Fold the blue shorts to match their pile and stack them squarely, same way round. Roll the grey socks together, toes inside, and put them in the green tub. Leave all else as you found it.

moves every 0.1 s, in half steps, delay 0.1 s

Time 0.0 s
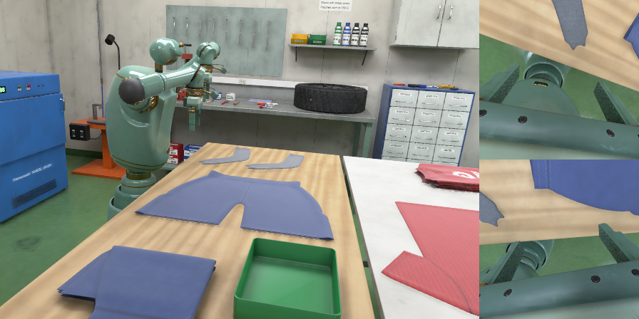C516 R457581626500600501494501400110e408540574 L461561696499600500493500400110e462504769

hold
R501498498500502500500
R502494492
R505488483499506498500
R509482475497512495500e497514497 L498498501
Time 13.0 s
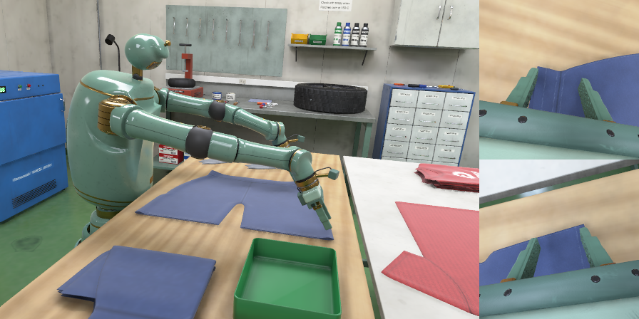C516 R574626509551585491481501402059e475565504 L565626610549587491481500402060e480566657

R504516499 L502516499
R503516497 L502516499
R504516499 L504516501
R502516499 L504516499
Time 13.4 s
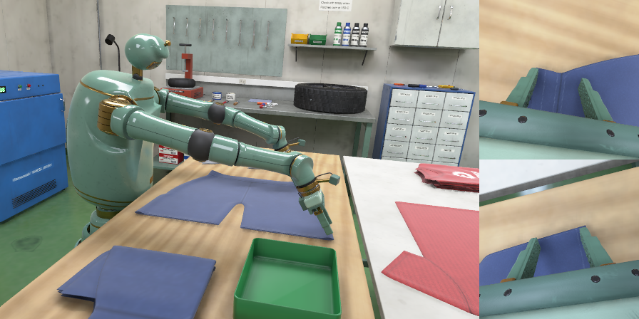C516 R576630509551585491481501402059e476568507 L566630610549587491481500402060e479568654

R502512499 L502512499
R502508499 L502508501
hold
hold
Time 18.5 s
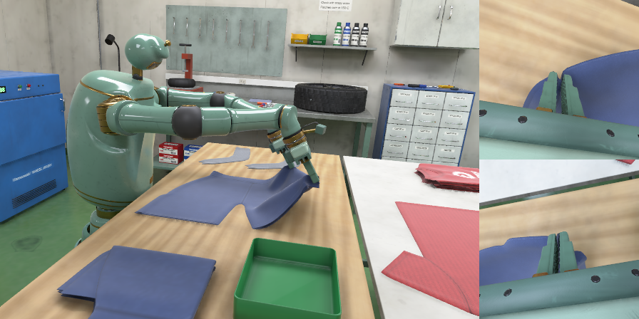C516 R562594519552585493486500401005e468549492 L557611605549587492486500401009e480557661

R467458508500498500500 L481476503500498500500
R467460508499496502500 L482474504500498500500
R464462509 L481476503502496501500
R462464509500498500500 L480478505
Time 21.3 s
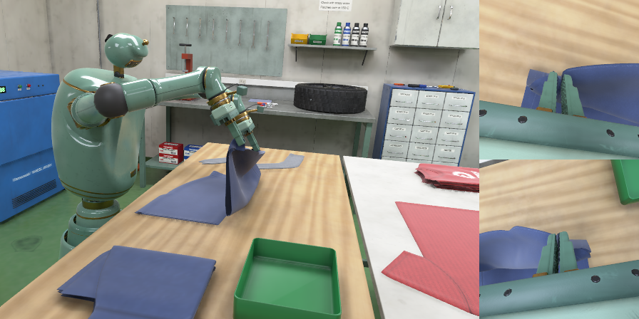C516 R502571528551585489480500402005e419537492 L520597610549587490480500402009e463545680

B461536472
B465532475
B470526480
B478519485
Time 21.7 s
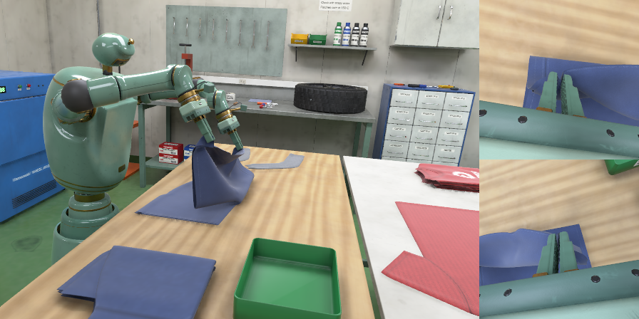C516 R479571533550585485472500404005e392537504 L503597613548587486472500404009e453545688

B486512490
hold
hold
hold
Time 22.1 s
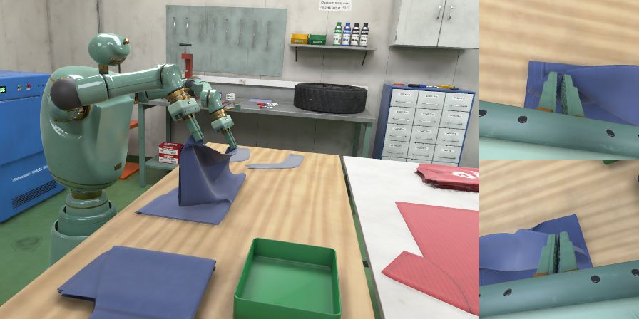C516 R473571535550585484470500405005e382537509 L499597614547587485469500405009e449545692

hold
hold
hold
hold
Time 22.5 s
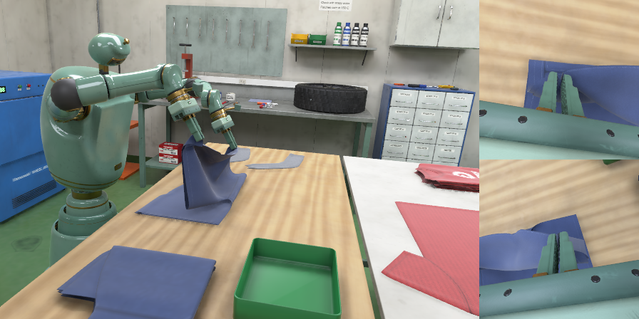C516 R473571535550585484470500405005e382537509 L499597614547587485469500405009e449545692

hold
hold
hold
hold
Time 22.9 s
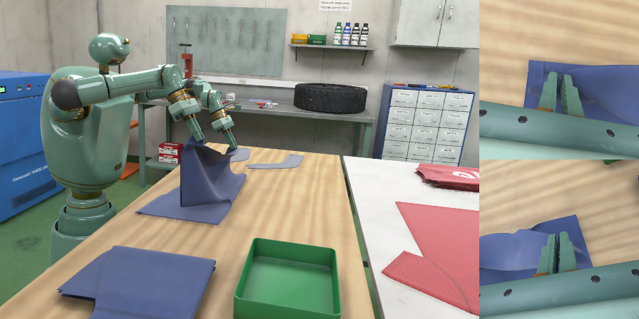C516 R473571535550585484470500405005e383537509 L499598614547587485469500405009e449545691

hold
hold
hold
hold
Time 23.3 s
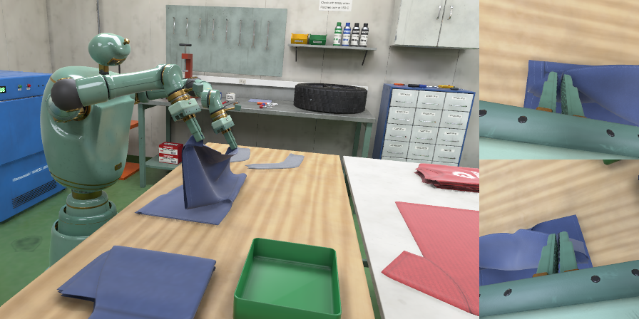C516 R473571535550585484470500405005e383537509 L499598614547587485469500405009e449545691

hold
hold
hold
hold
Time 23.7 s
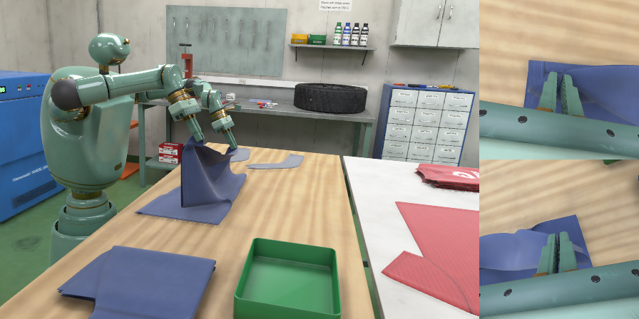C516 R473571535550585484470500405005e383537509 L499598614547587485469500405009e449545691

hold
hold
hold
hold
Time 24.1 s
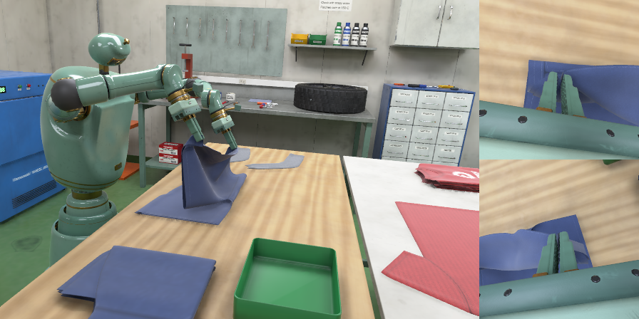C516 R473571535550585484470500405005e383537509 L499598614547587485469500405009e449545691

hold
hold
hold
hold
hold
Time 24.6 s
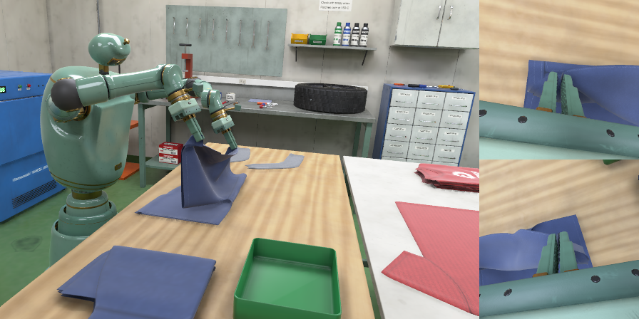C516 R473571535550585484470500405005e383537509 L499598614547587485469500405009e449545691

hold
hold
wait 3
R498498501501498498500 L498498499500502500500
R498498501501494498500 L498498499499504498500
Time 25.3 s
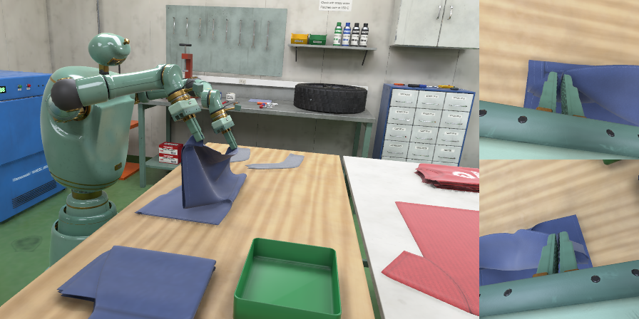C516 R473571535550585484470500405005e383537509 L499598614547587485469500405009e449545691

R498498499501490496500 L499498502497508495500
R499498502499486496500 L499498502495512495500
R499498502500482494500 L498498499495516495500
R498500501502478492500 L501496498494520492500
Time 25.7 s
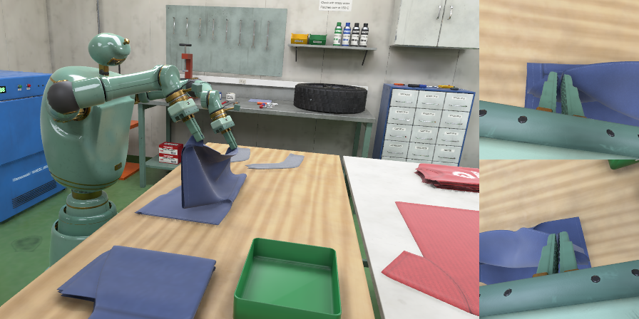C516 R473571535554584489479501402005e381539508 L499598614549585479462499407009e449546694

R497500503503474490500 L501496498494522492500
R497500503501472490500 L500496500492524490500
R499500504501470490500 L498496499492524490500
R499500504503468490500 L498498499492526490500
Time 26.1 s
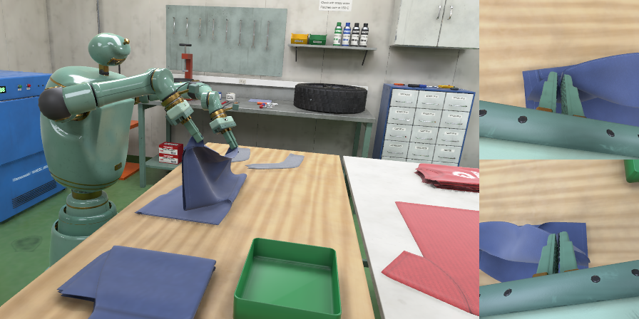C516 R473572535561580501498502400005e376543505 L499597614550580466447497415009e450549701

R497500503503468488500 L499498498492526490500
R497500505501468488500 L501496498490526489500
R497500505501468490500 L499496498490526489500
R497500505503470490500 L499496498492526490500
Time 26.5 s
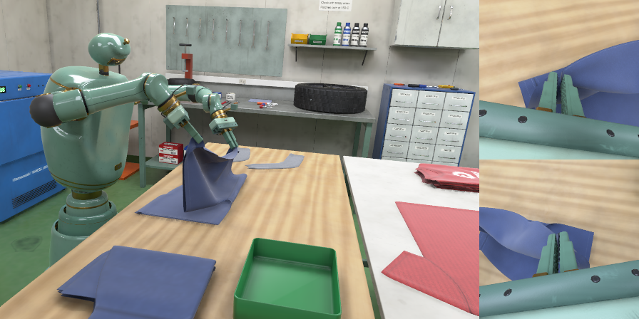C516 R473572536565575515520503402005e371548502 L499597613548575454433498426009e449554708

R497500505503470488500 L498496499492526490500
R495502505501468488500 L497496497492526490500
R494502507501468490500 L497498497494526492500
R495502505502468492500 L497498497495528497500
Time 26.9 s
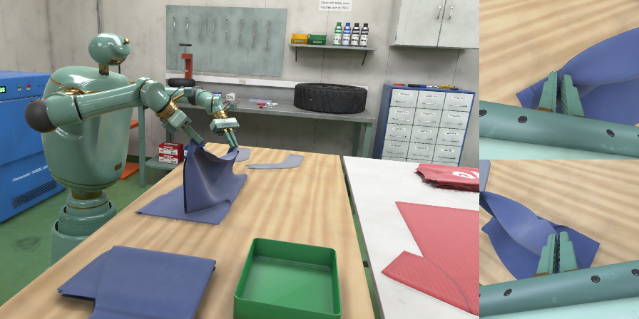C516 R472572537565568533545501411005e368551501 L499596612542567439418500443008e448558713

R495502505501466496500 L496500499498530499500
R495504505501466498500 L496500499500530500500
R492504506500466500500 L496500499500528500500
R492504506500466500500 L494500498501528498500
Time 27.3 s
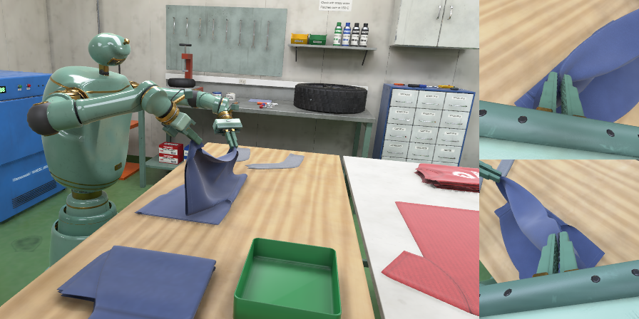C516 R471573538557566549565500424005e369553501 L498596612528566430407500462008e448561714

R492504506500466500500 L494502498501530498500
R492506506500466500500 L496502499500530500500
R491506504500468500500e528496510 L496504499500530500500
R491506504500468500500 L496502501500530500490
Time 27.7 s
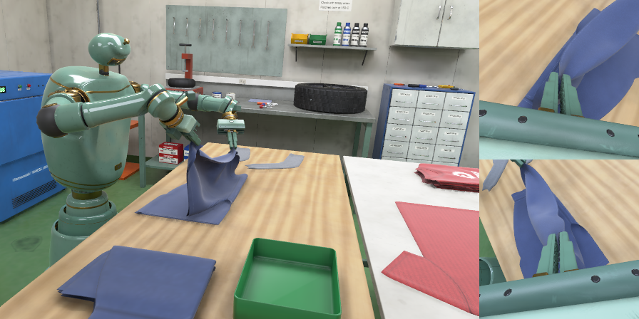C516 R470574539543566562582500443005e374555503 L498597612512566426401500484006e448565712

R491504504500466500500 L496502501500528500500
R491508502500466500500 L496504501500528500500
R493508502500468500500 L496504501500528500500
R493506502498470501500e544516522 L496504501500528500500
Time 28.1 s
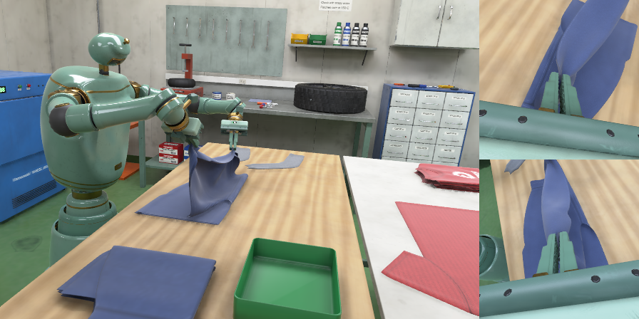C516 R468576540528566570593500463005e381555506 L497598612497566425400500503005e448568706

R493506504498472501500e547532525 L496504501502526499500
R493508502499474502500e548538529 L498502501502522499500
R493504502500478500500e546540531 L498502499500520500500
R494504500500482500500e539538531 L498502501500516500500
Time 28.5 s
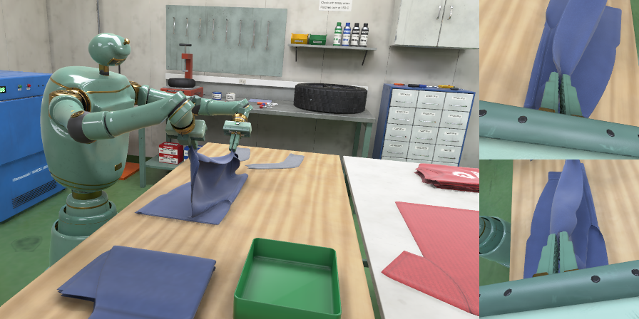C516 R467578540511566575599500486005e391560511 L496599612482566427403500524005e449568698

R496504501498488499500e534532528 L498500501502510501500
R498504499498494499500e526528526 L498498501502506501500
Re517516515
R498500499
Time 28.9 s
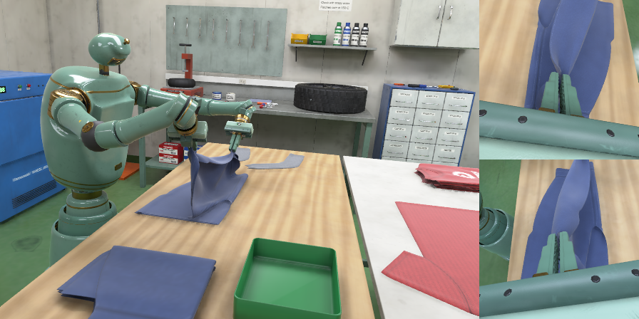C516 R466579540506566575600499493005e398568517 L496599612476566429405500531005e449567692

hold
hold
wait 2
R498498501
R497498503 L499500502
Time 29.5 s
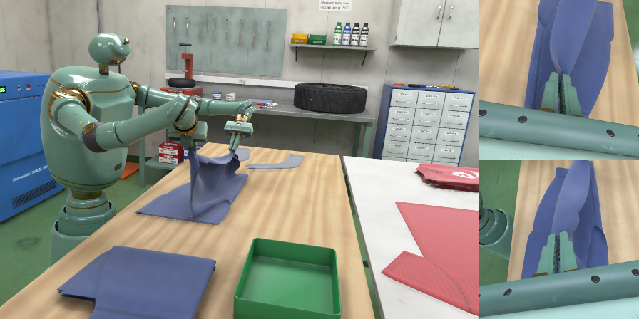C516 R466579540505566575600500493005e398569518 L496599612476566429405499531005e449567692

hold
L498498501
hold
hold
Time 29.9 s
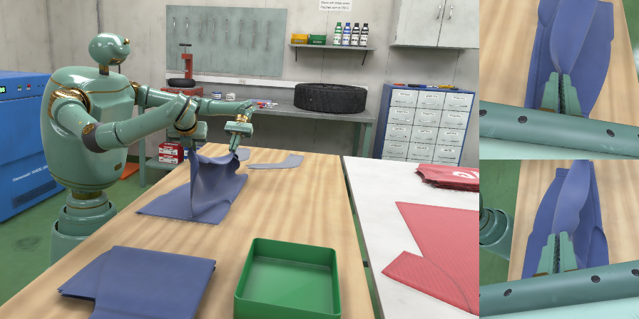C516 R466579540505566575600500493005e398569518 L496599612476566429405499531005e449567693

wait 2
R493500502498498499500e494494492 L498500501501502498500
R489506503496496499500e487494488 L495502503502504499500
R481514501494494500500 L491504504505506497500
R473520501492492500500 L489506503507508496500
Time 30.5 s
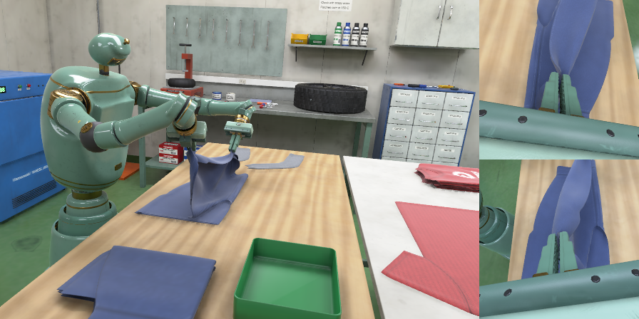C516 R465579541505567574600499494005e397568517 L496600612476567430405500533005e449567692

R465524505490488499500e473502478 L487510503509510496500
R462528509487484501500e472502480 L484514504510512494500
R461532506487484501500 L484516506510512494500
R461534506485486500500 L484516506512512495500
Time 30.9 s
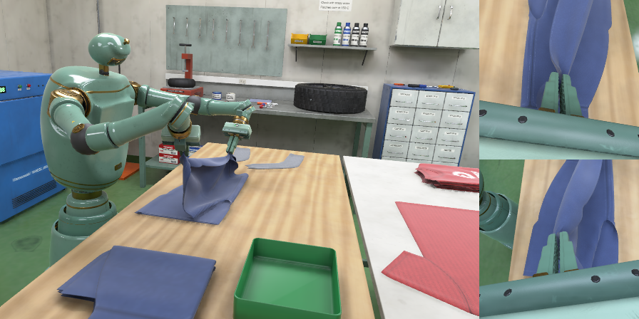C516 R459584541500572569600499501005e391570513 L493602613473571435408500538005e449566691

R464536505485486500500 L482516506512512495500
R464536503485486500500 L482518506512512495500
R466536503487484501500 L482520506512512495500
R467538501488486499500e476506489 L482520506512514495500
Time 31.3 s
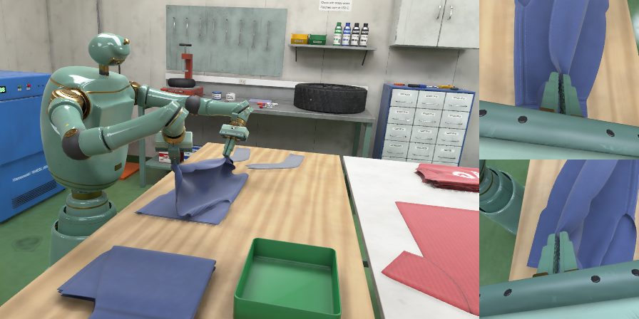C516 R451593543493580560599499513005e386573510 L489606614471578445412501547005e449567691

R468538502490486499500 L482520506510514494500
R468538502492486498500 L482520506510514494500
R470542502492486498500 L481524509510514494500
R471540500492488498500 L481524509508514494500
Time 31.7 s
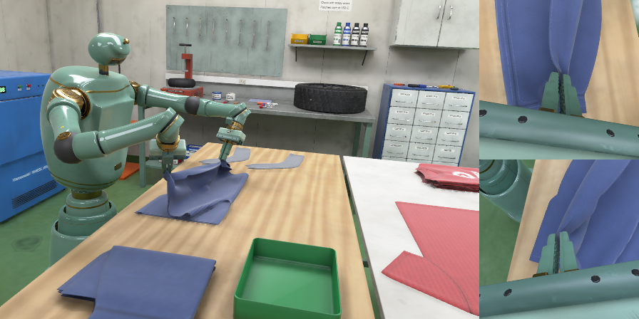C516 R444602543488584553597499524005e381576509 L486611615469583454417500556005e449567689

R471540500492488498500 L483524510506514493500
R470542502492486498500 L481526509508514494500
R473544501492486500500 L480528511508514494500
R475544500492488500500 L480528511507514496500
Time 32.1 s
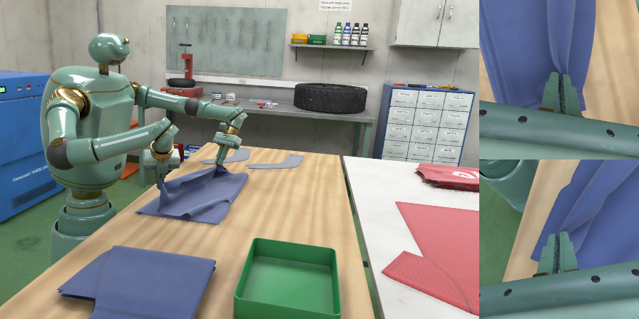C516 R438612544485587547595499533005e376581508 L482617616468587462424501564005e449569690

R477538500492488498500 L483524510505514495500
R482532499492490498500 L485522508505512495500
R486524498496494499500 L489516510505508497500
R490516497498496499500 L494510507505506497500
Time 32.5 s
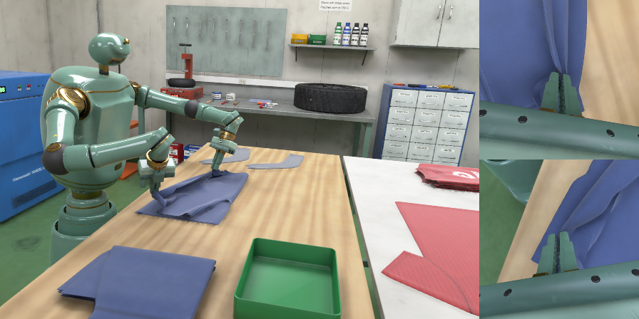C516 R433620544483589542592499540005e373584508 L478622618468589467430501571005e448572691

L498504506
R499500498498498501500
hold
hold
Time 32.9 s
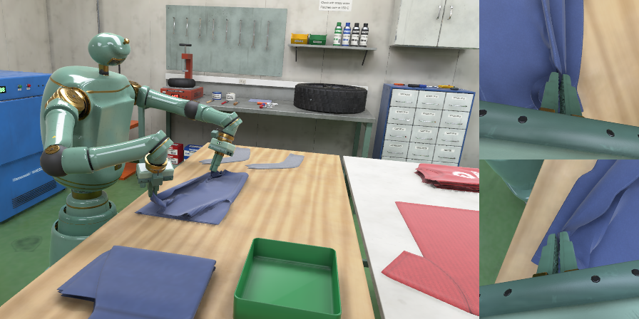C516 R432623544482590540591499542005e372586508 L477624619468590470432500573005e448572691

R497498495498500499517 L501498504500500500517
R498498493498500499531 L502498507500500500531
R497498495
R497498495500500500514 L501498504500500500514
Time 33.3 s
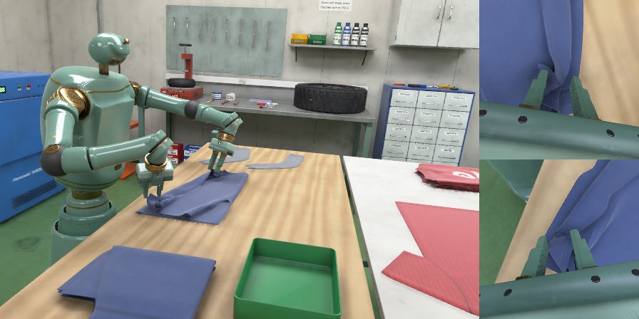C516 R432623543482590539591500542036e371585508 L477624619468590470432500573036e448573692

R497498495
R499496496500500500503 L499496504500498500503
R499482496500504500500 L498482506500496500500
R500464494500508500507 L500464508500492500507
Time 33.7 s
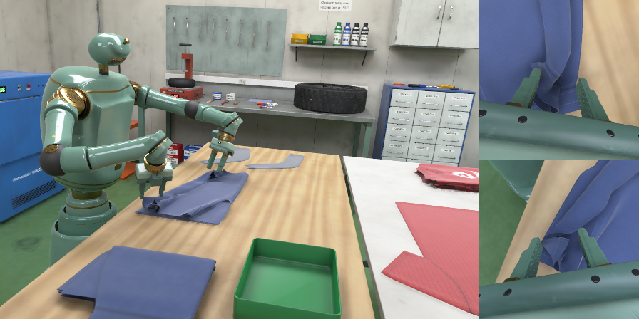C516 R432623542482590539591500542053e371585508 L477624620468590470432500573053e448572693

R501444490500512500500 L501444511500488500500
R502430484500518500500 L504430516501482498500
R506432479496524499500 L505430520503476497500
R509440473492530500500 L504438522507472498500
